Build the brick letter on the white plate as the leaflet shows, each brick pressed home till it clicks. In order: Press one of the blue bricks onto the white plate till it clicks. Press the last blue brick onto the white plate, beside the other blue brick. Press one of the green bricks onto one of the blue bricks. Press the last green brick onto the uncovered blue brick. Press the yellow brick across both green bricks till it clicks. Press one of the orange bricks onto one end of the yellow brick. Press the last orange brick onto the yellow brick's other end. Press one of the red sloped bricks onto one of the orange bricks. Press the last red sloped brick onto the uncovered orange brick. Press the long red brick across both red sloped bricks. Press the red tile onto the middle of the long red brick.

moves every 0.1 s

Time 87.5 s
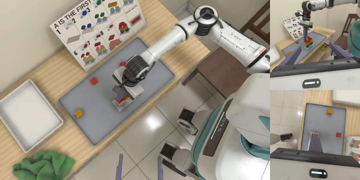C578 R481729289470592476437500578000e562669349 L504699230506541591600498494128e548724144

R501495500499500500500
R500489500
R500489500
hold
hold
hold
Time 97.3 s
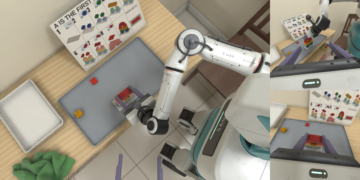C578 R487727296452564559578500563074e544658322 L504698230506541591600498494128e547724144

hold
hold
hold
Re501509504
Re502522508
Re503530507
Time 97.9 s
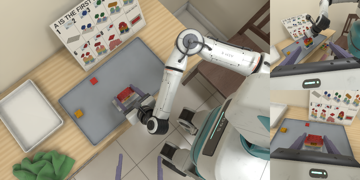C578 R487727296452565559578500563078e545662324 L504699230506541591600498494128e547724144

Re504535505
R500500500e505535503
Re506535501
Re507533500
Re505523498
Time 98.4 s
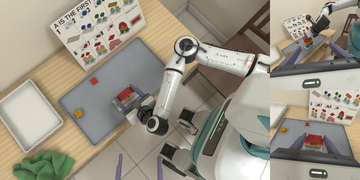C578 R487727296452565559578500563078e548681326 L504699230506541591600498494128e547724144

hold
R500500500
hold
hold
R498490501500498500500e498488503
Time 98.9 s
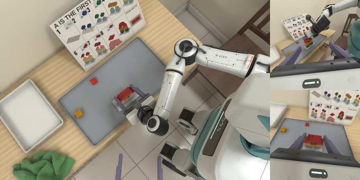C578 R487727296452564559577500563078e549683325 L504699230506541591600498494128e547724144

R494483503500495500500e498475509
R483489508500490500500e502469518
R472500514500485500466e507470523
R468506518500482499500e511469526
R468508518499481499500e514477526
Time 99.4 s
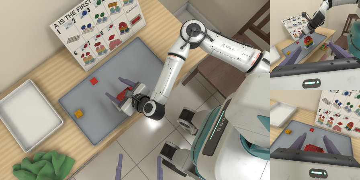C578 R474724303439564546560499580071e551668335 L504699230506541591600498494128e547724144

R469509516499481499500
R470509515500481500500
R472508514500481500500
R474508514499481500500
R477508512499481500500
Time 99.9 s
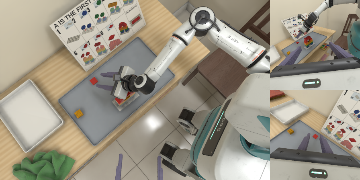C578 R459729311427565522528499596044e559666346 L504699230506541591600498494128e547724144

R480508510500481499500
R483508507500481499500
R486508506500482500500
R489508505500482500500
R491508504499481500500
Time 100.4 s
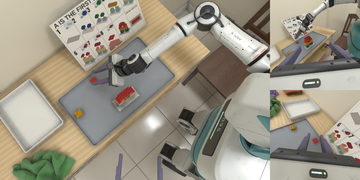C578 R451733315425566496493499600044e564666352 L504699230506541591600498494128e547724144

R494507502499482500500
R496506501500483500500
R496506500501484499500
R496506500501486500500
R497507499500485500500
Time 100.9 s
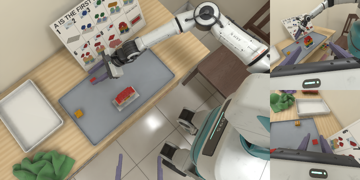C578 R448737315430567474465499593044e564666351 L504699230506541591600498494128e547724144

R498510500500483499500
R496512501500482499500
R494514501500483500500
R494516501500485501500
R496515501500490501500
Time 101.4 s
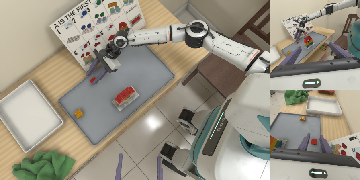C578 R446744316441567454439501579044e560683343 L504699230506541591600498494128e547724144

R499511501
R500505501501499500500
hold
hold
hold
hold
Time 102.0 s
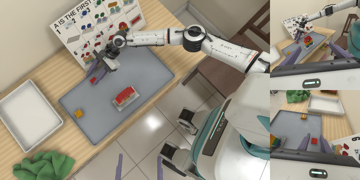C578 R446746316442567453437500577044e557685340 L504699230506541591600498494128e547724144

hold
R500507500
R500514501
R500517500
R499515500
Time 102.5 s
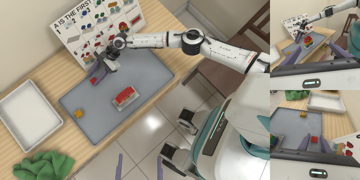C578 R446752316442567453437500577044e557687338 L504699230506541591600498494128e547724144

R500511500
R500507500
hold
hold
hold
R500500501500500500460
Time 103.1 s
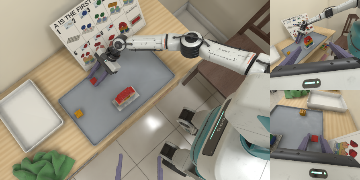C578 R446754316442567453437500578044e556689335 L504699230506541591600498494128e547724144

R500500500500500500460
R500500500500500500460
R500500500500500500465
hold
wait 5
R500491500
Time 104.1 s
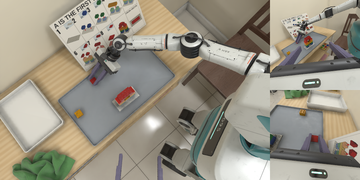C578 R445754316442567453437500577031e556689335 L504699230506541591600498494128e547724144

R501481500
R504470498
R509464495
R518462490
R525464486
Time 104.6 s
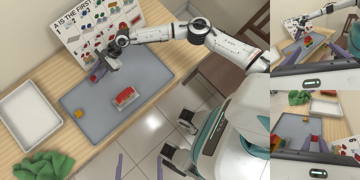C578 R450738314442567454437499578031e563680348 L504699230506541591600498494128e547724144

R531469482
R534473479
R536475478
R537477478
R537479478
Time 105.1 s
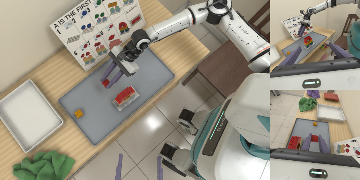C578 R468723304442567454437499578031e577667361 L504699230506541591600498494128e547724144

R535480479
R532482481
R528486483e514481506
R522494487e510488504
R516502490
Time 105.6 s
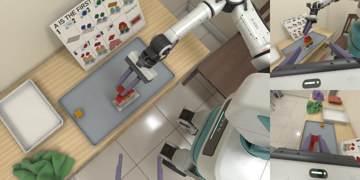C578 R484715294442567453437500578031e586657366 L504699230506541591600498494128e547724144

R509507495
R503506498
R500505500
hold
R500501500
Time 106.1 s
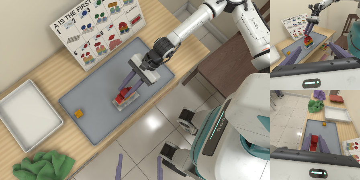C578 R487718293442567453437500577031e587658366 L504699230506541591600498494128e547724144

hold
hold
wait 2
R499505500
R499510500
R500511500500501500500
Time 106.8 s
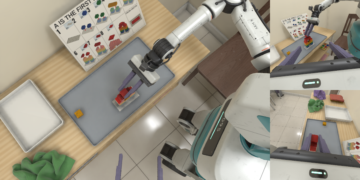C578 R486720293442567453437500578031e586659366 L504699230506541591600498494128e547724144

R500508500
R500506500
R500505500
R500504500
R500504500
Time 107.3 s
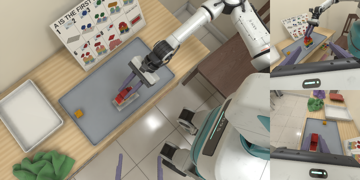C578 R486723293442567453437500578031e586661366 L504699230506541591600498494128e547724144

R500506500500500499500
R500509500
R500511500501500498500
R500510500
R501510500
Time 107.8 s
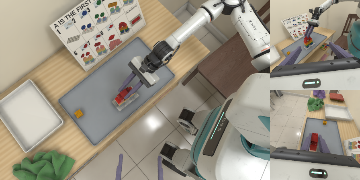C578 R486724293442567453437500578031e586661366 L504698230506541591600498494128e547724144

hold
hold
R501505500
R501501500500500499500
R501500500
R501500500500500500515
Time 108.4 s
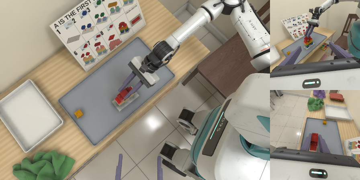C578 R486724293442567453437500578031e586661366 L504699230506541591600498494128e547724144

hold
R500500500
hold
hold
hold
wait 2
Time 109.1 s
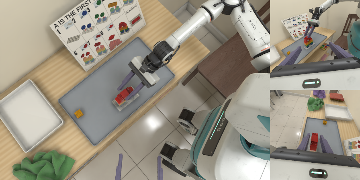C578 R487724293442567454437500578046e586661366 L504699230506541591600498494128e547724144

R503491502
R508483507
R519485517499501501500e526493509
R530492526498502501500e542496513
R537495531498502502500
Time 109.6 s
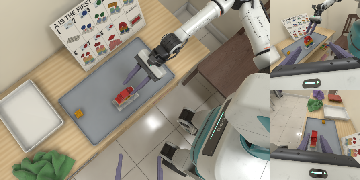C578 R494718300440566454439500579046e597659370 L504699230506541591600498494128e547724144

R539497532499502502500
R539498533499502502500
R537500532498502501500
R533502528499502501500
R526504522499502501500
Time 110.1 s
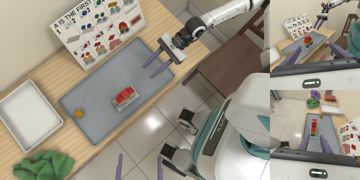C578 R515717317436562455442500582046e628663372 L504699230506541591600498494128e547724144

R517507514
R509509508
R503506504
hold
hold
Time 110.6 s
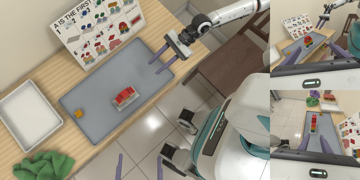C578 R520720322435561455443500582046e635664370 L504699230506541591600498494128e547724144

hold
hold
hold
hold
hold
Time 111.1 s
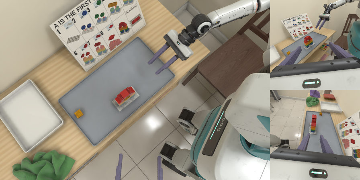C578 R520720322435562455443500582046e635664370 L504699230506541591600498494128e547724144

hold
hold
hold
hold
hold
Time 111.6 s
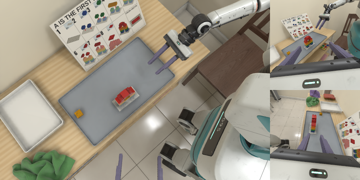C578 R520720322435562455443500582046e635664370 L504699230506541591600498494128e547724144

done
